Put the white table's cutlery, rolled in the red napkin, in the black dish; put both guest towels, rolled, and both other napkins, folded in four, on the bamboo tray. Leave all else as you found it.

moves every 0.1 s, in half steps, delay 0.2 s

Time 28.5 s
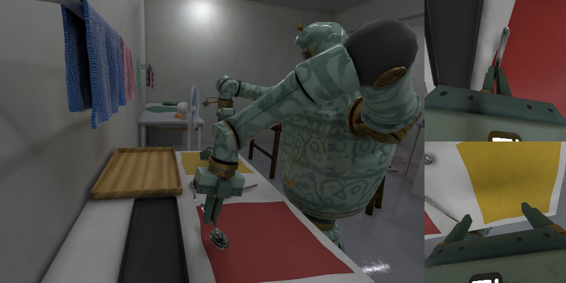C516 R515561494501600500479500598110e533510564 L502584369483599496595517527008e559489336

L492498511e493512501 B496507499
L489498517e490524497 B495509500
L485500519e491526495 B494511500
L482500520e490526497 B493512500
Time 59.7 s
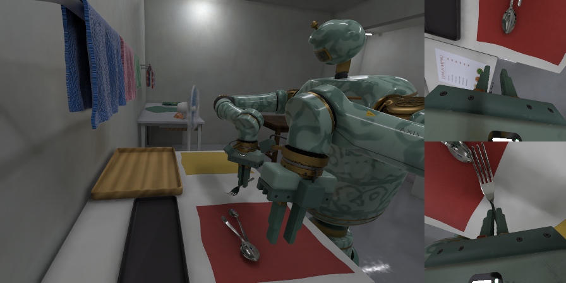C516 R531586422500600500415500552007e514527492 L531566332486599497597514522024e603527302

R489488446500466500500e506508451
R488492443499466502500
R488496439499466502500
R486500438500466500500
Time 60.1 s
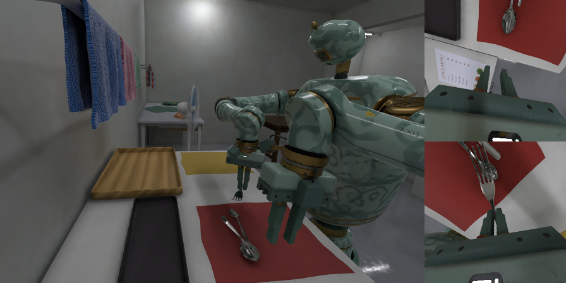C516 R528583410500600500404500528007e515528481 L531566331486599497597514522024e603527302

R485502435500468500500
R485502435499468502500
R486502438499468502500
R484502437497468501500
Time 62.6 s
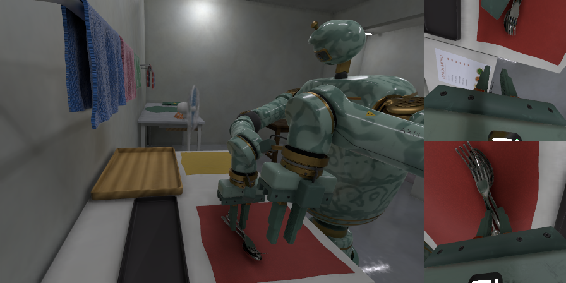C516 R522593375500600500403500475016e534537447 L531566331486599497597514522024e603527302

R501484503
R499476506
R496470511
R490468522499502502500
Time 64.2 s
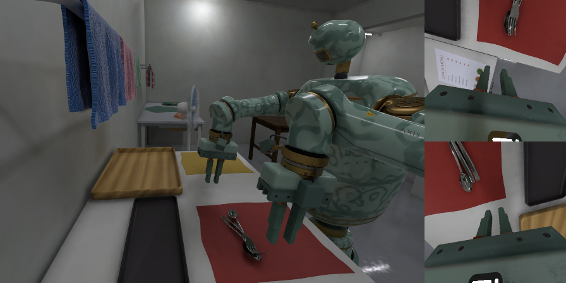C516 R502577411488599497403488478016e515531485 L531566332486599497597514522024e603528302

R460494565500502504500
R461496568
R465496565501500503500
R470496552
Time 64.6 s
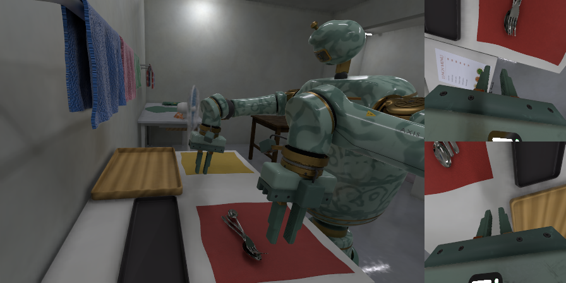C516 R492576426485599496404484478016e514531499 L531566332486599497597514522024e603528302

R477498538501500503500e504510530
R489498519
hold
hold
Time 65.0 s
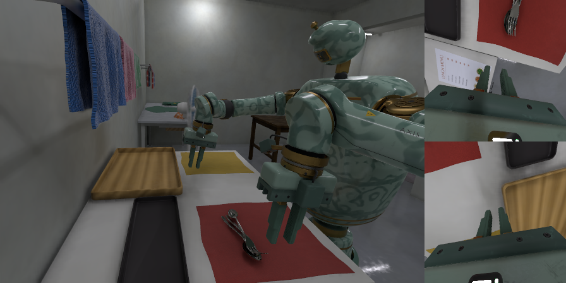C516 R487576434483599496404483478016e515533506 L531566332486599497597514522024e603528302

hold
B499502500
B496507500
B492515500
L504500497500500500500 B489524500
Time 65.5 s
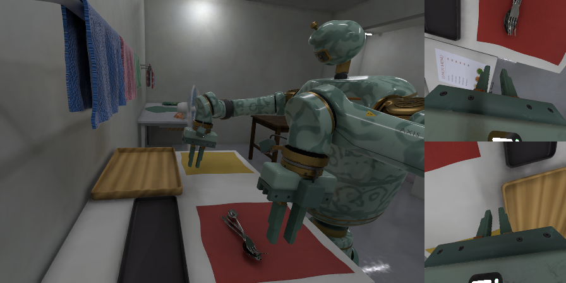C516 R487576434483599496404483478016e516532505 L532565331486599497597514522024e604528301

L505500496 B485530500
B482535500
B481538500
R502498501 B480540501
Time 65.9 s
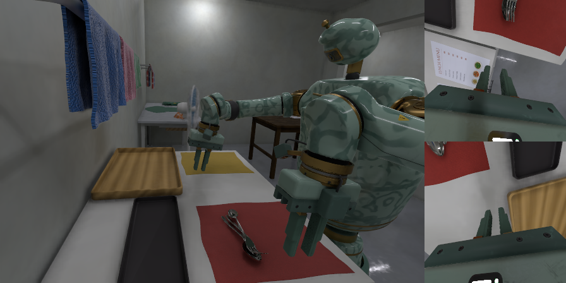C516 R495576424483599497404483478016e525532494 L540566321487599497597514522024e612528290

B480540501
B481538500
B483535500
B485530500
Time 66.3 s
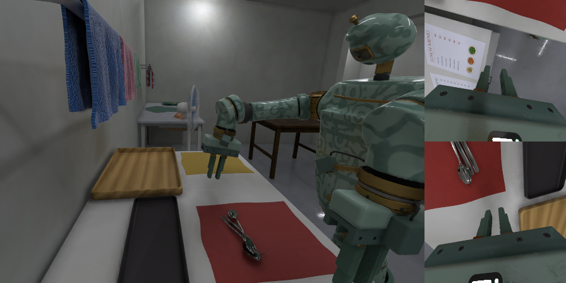C516 R508575409483599497404483478016e537532479 L552566306486599497597514522024e625528275

B488524500
B492516500
L498498504 B496508500
hold
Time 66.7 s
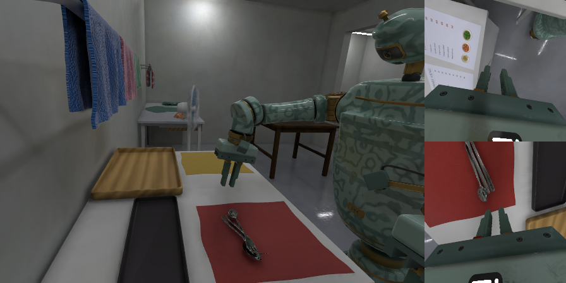C516 R516575398483599497404483478016e544532469 L561566295486599497597514522024e632528266

hold
hold
hold
hold
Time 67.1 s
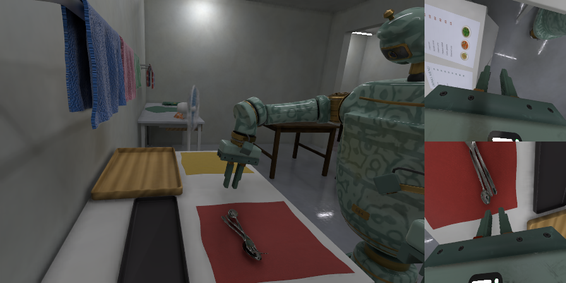C516 R517576398483599497404483478016e545532469 L561566295486599497597514522024e632528266

hold
R496502500501500498514 L489504512500500500507
R491504500 L475508525501500498500
R486506501500500496500 L457514538500500496500
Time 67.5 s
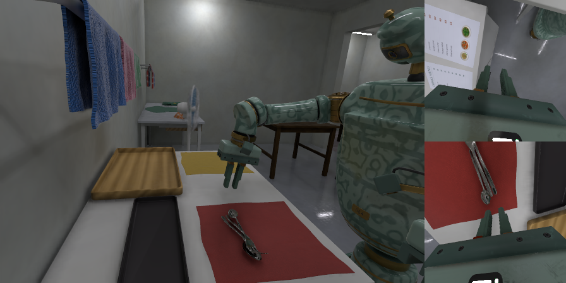C516 R517576398483599497404483478016e544532469 L561566295486599497597514522024e631528266

R480508503501500494500 L445520550500500496500
R478508502501500494500 L443520555500500496500
R479508500500500496500 L443520555
R479508500500500496500 L443520555502500496500
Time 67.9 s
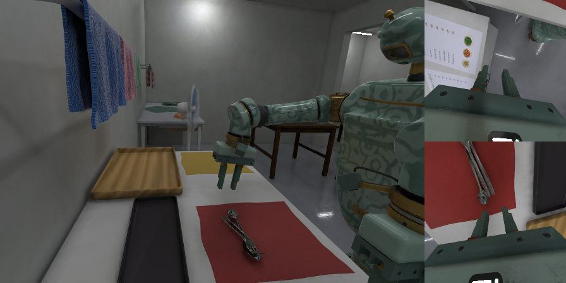C516 R513577398487599498403487478030e544533467 L551569304490599498597511522031e616532271

R478508499501500494500 L443520555502500496500
R478508499501500494500 L441520554500500496500
R478508502500500496500 L441520554
R478508502500500496500 L443520555501500498500
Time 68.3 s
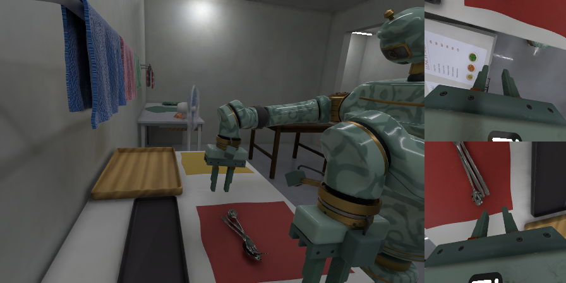C516 R508579397492600498403492478030e544534463 L538574316493600499597507522031e600534281

R478508502503500495500 L443520555502500496500
R479508500503500495500 L442520553500500496500
R479508500500500496500 L442520553
R481508501500500496500 L446522553501500498500
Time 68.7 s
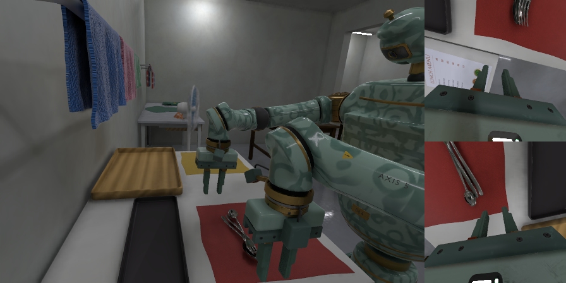C516 R503581398496600500403496477030e544534458 L525578328497600499597503522031e587536295

R484512500500500496500 L451524548502500496500
R487520500500500496500 L462526536
R490528501502500496500 L473530529501500498500
R494530499502500496500 L484534521501500498500
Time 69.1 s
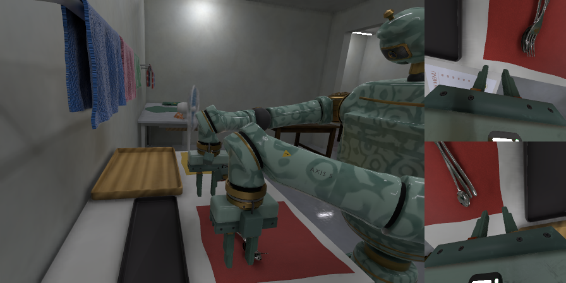C516 R499584397500600500403500477030e545535453 L513584339501600500597499522031e578537310

R496532500 L491536516501500498500
R498530499501500498500 L494530511501500498500
R498520499 L496520507
R500510500 L500510504500500500500
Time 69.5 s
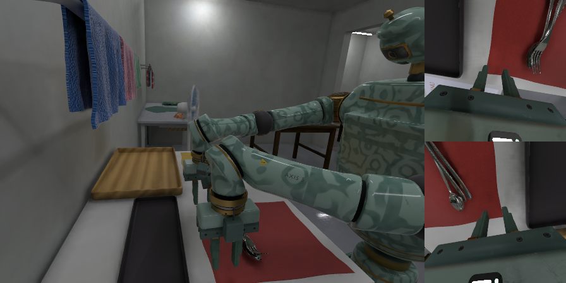C516 R497591397503600501403503477030e546537449 L510591343503600501597497522031e576540318

hold
hold
hold
R500500500 L500500500
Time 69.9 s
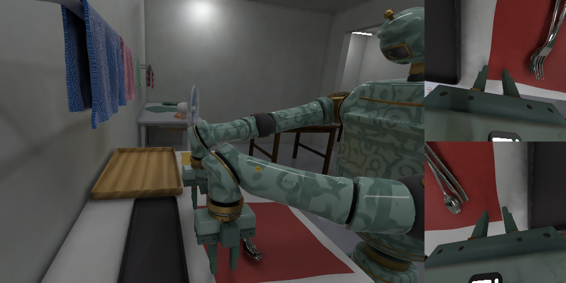C516 R497593397503600501403503477030e546538449 L509593344503600501597497522031e576540319

R500502500 L500502500
R503506499 L500506500
R503508499 L500508500
R502510501 L500510500
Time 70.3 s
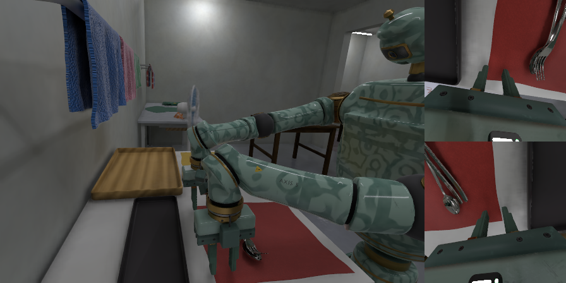C516 R497594397503600501403503477030e546538449 L509594344503600501597497522031e576540319

R500510500 L498510499
R500508500 L498508499
R502508501 L499508502
R502506501 L499506502
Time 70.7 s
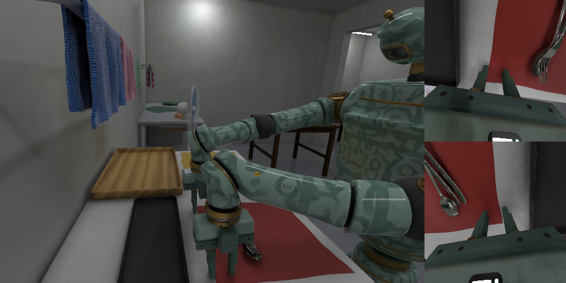C516 R497597397503600501403504478030e546539448 L509596343504600501597496522031e576541320

R500504500 L502506501
hold
R500502500
hold
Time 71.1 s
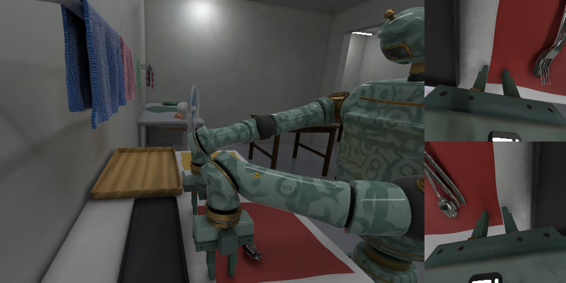C516 R497597397503600501403503477030e547540448 L509597343503600501597497522030e576542320

hold
R500502500500500500497 L500506500501500498497
hold
R500502500501500498497 L502506501499500497497
hold
R502502501500500500497 L504506502500500500497
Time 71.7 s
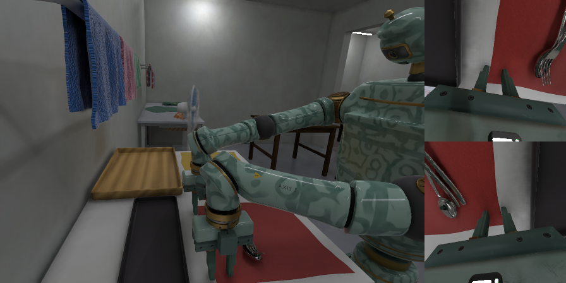C516 R497597397503600501403503477024e547540448 L508597343503600501597497523025e576541320

hold
R502502501500500500497 L504506502499502497497
hold
R500502500500502500497 L502506501501500498497
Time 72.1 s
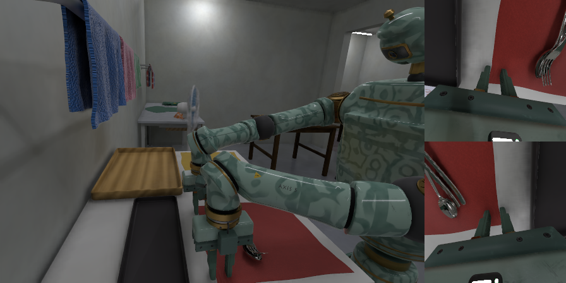C516 R497597397503600501403503477019e547540448 L508597343502600501597498523020e576541320

hold
R500502500500500500497 L502506501500500500497
hold
R500502500500500500497 L503506499499500497497
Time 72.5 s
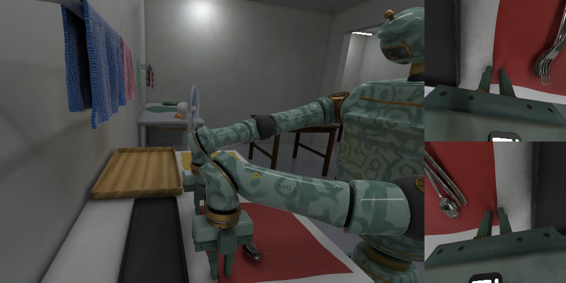C516 R497597397503600501402503478013e547540448 L508597343503600501597497522015e576541320

hold
R499502502500500500497 L500506500500500500497
hold
R500502500500500500497 L501506498500500500497
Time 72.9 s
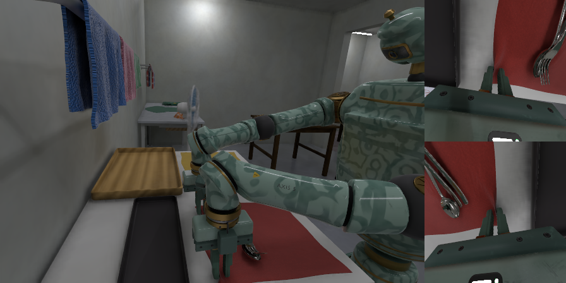C516 R497597397503600501403503478004e547540448 L509597344504600501597496522008e576541321

hold
hold
hold
hold
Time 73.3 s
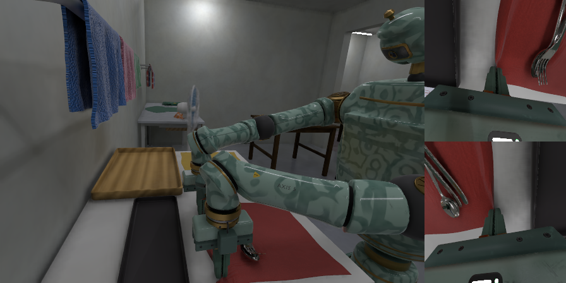C516 R497597397503600501403503478002e547540448 L508597344503600501597497522002e576541321

R500496500499500502508 L503500499498500504500
R502488501499500506500 L505492498497500505500
R506478501499500511500 L509480500497500510500
R512472502498500512500 L512470502498500512500
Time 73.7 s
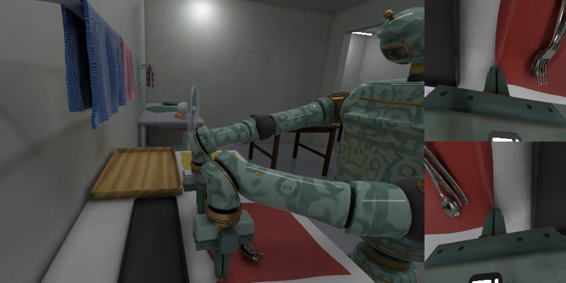C516 R497597397501600500403501478002e546540450 L509596344501600500598499522002e576542319

R514472503497500514500 L516470504497500514500
R514474503496500516500 L517472502496500516500
R517474502495500518500 L519474503497500519500
R519474503495500518500 L522476505497500519500
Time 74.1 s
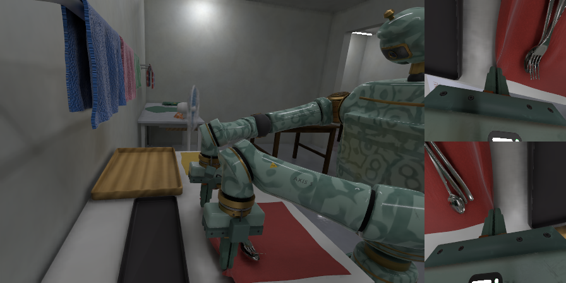C516 R500591398490599498403490478002e546540460 L512590344490599497597510522002e580542310

R522478505497500519500 L524478506497500519500
R523482504496500520500 L524480506496500520500
R525486504496500520500 L526484507496500520500
R527490505496498520500 L527488505496500520500
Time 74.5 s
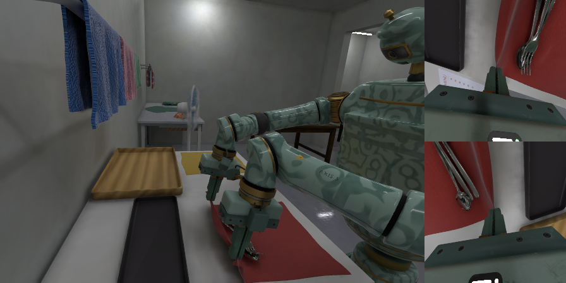C516 R504586399475597494406474479002e546540469 L516585345475597494594526522002e585543302

R528492506495498522500 L528490506496500520500
R528494506495500522500 L528492506495500522500e522518480
R528498506495500522500 L527496505495500522500
R527502505496500523500 L527500505495500522500
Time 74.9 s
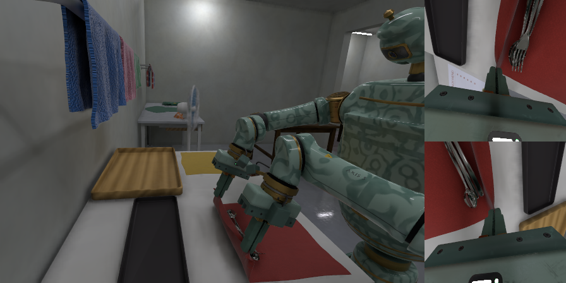C516 R510584400460591490411459480002e548542476 L522583347459591491589542521002e590545296

R525508504496500523500 L527504505495500522500
R525512504495500522500 L526506507494500524500
R524514506495500522500 L524508506494500524500
R525514504496500525500 L524510506495502522500
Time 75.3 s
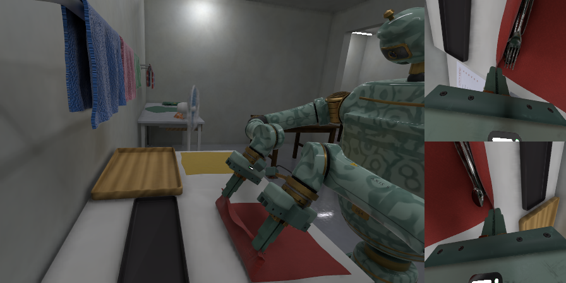C516 R515586401445582487420443482002e551546481 L528584348444582487580557519002e595550293

R523516504496500523500 L523514504496502520500
R520518504496500520500 L520514504496500520500
R518516505496500516500 L516510504495500518500
R511512504498500512500 L511508504496500511500
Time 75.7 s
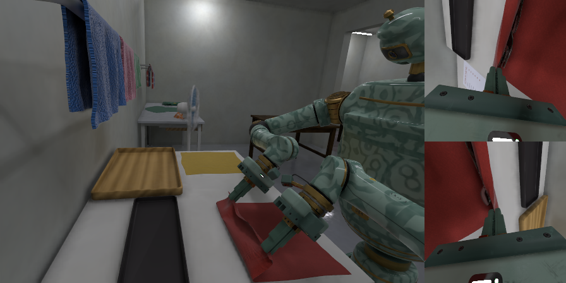C516 R520589402432571484431430484002e554552484 L533586349431571485569570516002e600555291

R506506501499500506500 L506504501499500506500
hold
hold
hold
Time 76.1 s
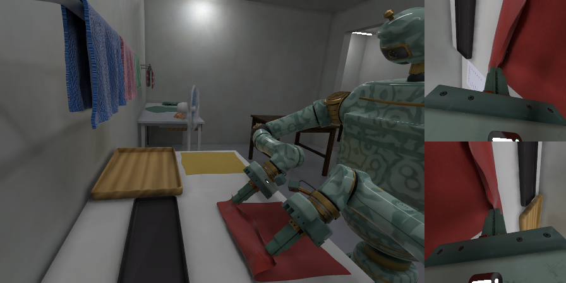C516 R522591403428567483435426485002e556555485 L534587349427567484565574515002e601557291

hold
hold
R504502500499500502500 L504502500499500502500
R506504501500500504500 L508506502498500504500
R506506501499500506500 L508508502500500504500
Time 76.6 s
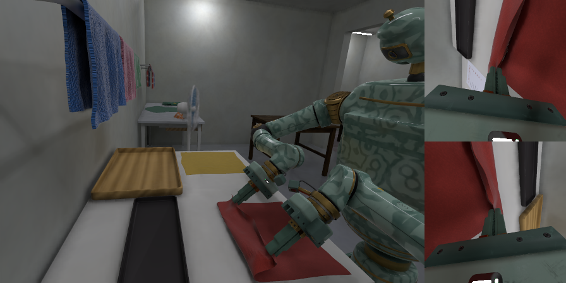C516 R522591403428567483435426485002e556555485 L534587349427567483565574515002e602557291

R506506501 L508508502500500504500
R504502502499500502500
hold
hold
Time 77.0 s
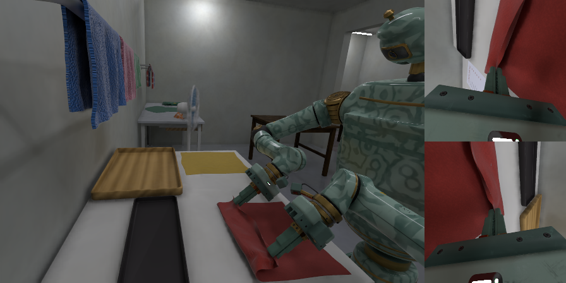C516 R523593403426565483437424486002e557556485 L536589350425564483563576514002e603559291

hold
hold
hold
R503500499500500500514 L502498501500500500514
hold
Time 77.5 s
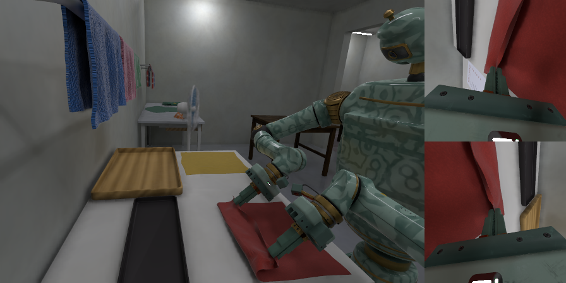C516 R523593403426565483437424486002e557556485 L536589350425564483563576514002e603559291

L500500500
R500498500 L500500500
hold
hold
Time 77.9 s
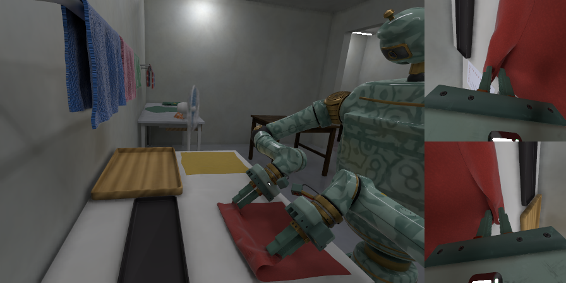C516 R523593403426565483437424486016e557556485 L536589350425564483563576514016e603559291

hold
R506496501 L506496501
R514492503 L512492502
R522488505501500498500 L520490504501500498500
R526484507503500495500 L527488505501500494500
R531482506503500490500 L530486507501500489500
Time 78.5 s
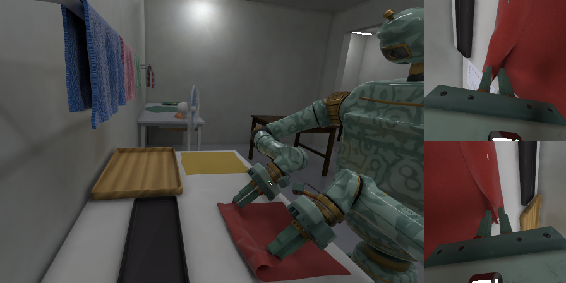C516 R525591404426565483437424486016e557557485 L537588350426565483563576514016e603559291

R534480505503500486500e495492497 L532484508503500486500
R537478507504500480500e490486492 L536484508504498480500
R542476507505502473500 L541482509505498473500
R543474505506502469500 L542482507507500470500
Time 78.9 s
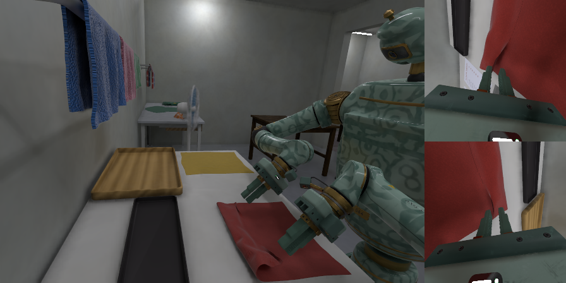C516 R532587405432571484430430484016e556555485 L544585352432571484570570516016e603559292

R543474505506500469500 L542482507507500470500
R537478504505500473500 L536484506505500473500
R526484503505500482500 L527488505503500481500
R513490500503500490500 L514494503501498489500
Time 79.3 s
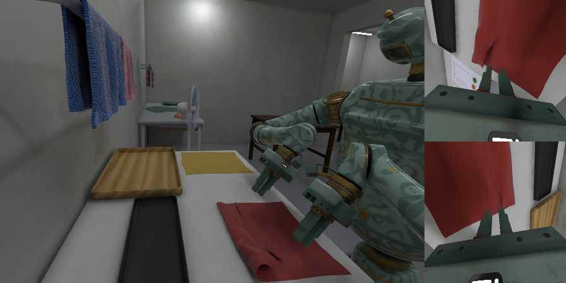C516 R541582407449585488417447481016e553549482 L553582353448585488583553519016e599554292

hold
hold
hold
R510504503501500494514 L511504501501500494514
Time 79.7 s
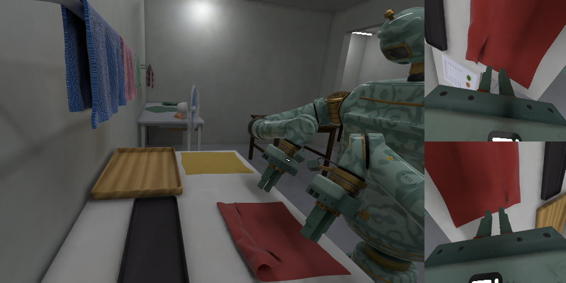C516 R544581407454588489414453480016e551547482 L556581354454588489586547520016e597552292

R522512505503500486500 L523510504503500486500
R534518505505500478500 L535516508505500478500
R542522507506500472500 L541522509506500472500
R548524508506500469500 L545524509508500468500
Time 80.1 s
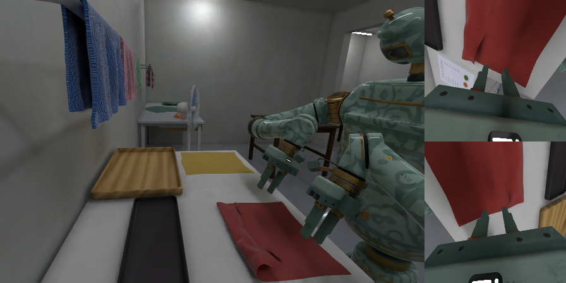C516 R547582408461592491411460479030e551546481 L559582354461591490589540521030e597550291

R548526508506500469500 L546524507507500470500
R542526507506500472500e505514498 L542524507506500472500
R533524507506500476500e505516498 L533524507506500476500
R527522505505500482500e506516501 L524522506505500482500
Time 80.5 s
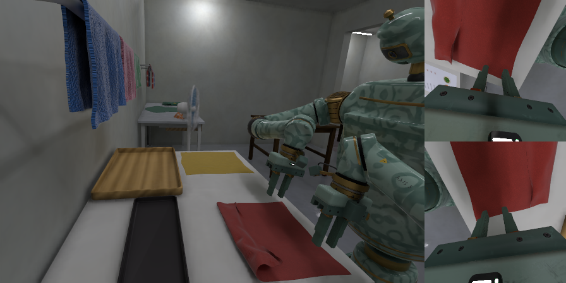C516 R556588409482598496404482478030e551548481 L568588356482598496596518522030e598550290

R520522504502500488500 L517522502502500488500
R514518503500500491500 L511518501500500491500
R508512502501500494500 L506512501501500494500
L502506501
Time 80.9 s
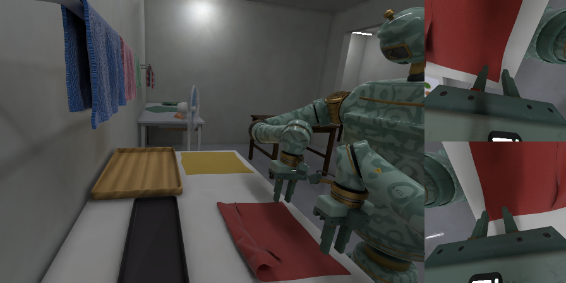C516 R562593410495600499403494478030e553551482 L573593357495600499597506522030e599553291

hold
hold
R502502501 L500500500
R502506501 L500504500
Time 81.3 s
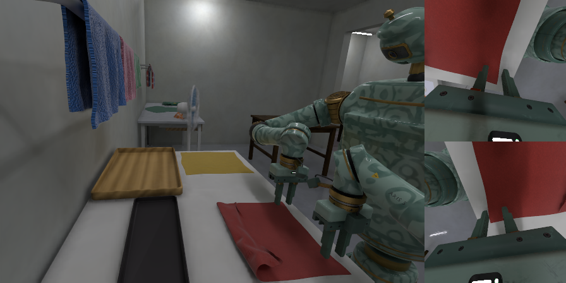C516 R562594410497600499403497478030e553551482 L573594357497600499597503522030e600554291

R502508501 L500508500
R503510499 L498510499
R503510499 L498510499e507516504
R504510502 L498510499
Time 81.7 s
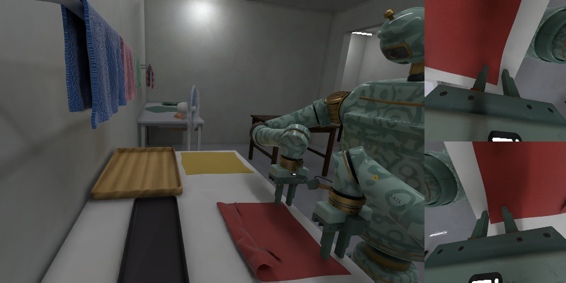C516 R562596410497600499403496478030e554553482 L573596357497600499597504522030e600555291

R504508502 L497508501
R502506501 L499504502
hold
hold
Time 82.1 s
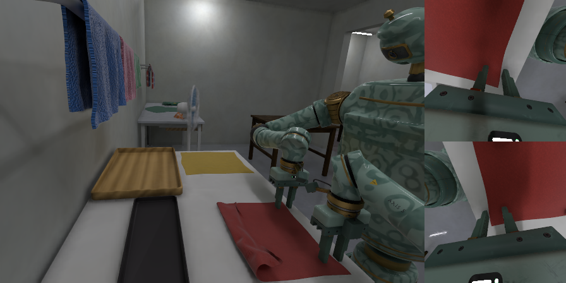C516 R563597411496600499403496478030e555554482 L573597357497600499597504522030e601557292

R500504500500500500497 L500504500500500500497
hold
L500504500499500502497
R500504500500500500497
L499504502500500500497
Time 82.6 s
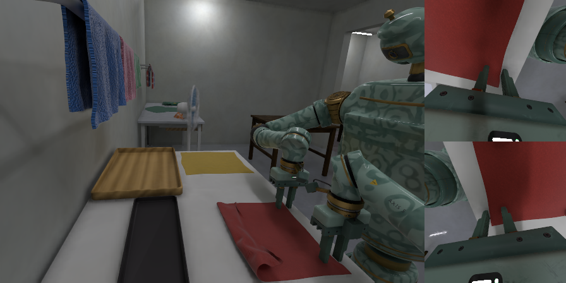C516 R563598411497600499403497478027e555554482 L573597357497600499597503522026e601557292

R500504500500500500497
L497504501500498500497
R498504499500500500497
L502504501500500500497
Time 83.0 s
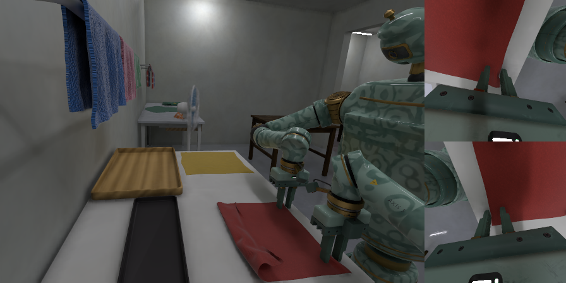C516 R563598411497600499403497477021e555554482 L573597357497600499597504522021e601557292

R498504499499500502497
L502504501500500500497
R499502502500500500497
L503504499499500497497
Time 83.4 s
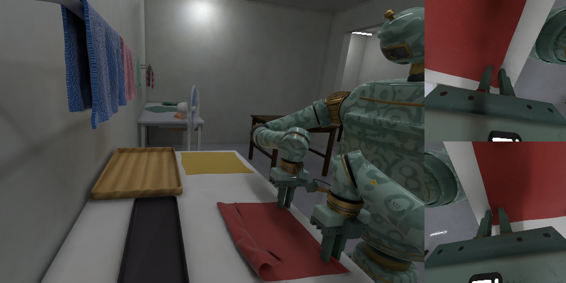C516 R563598410497600499403497477016e554554482 L572597357496600499597504522015e601557292

R500504500500500500497
L502504501500500500497
R500502500499500502497
L503504499501500498497
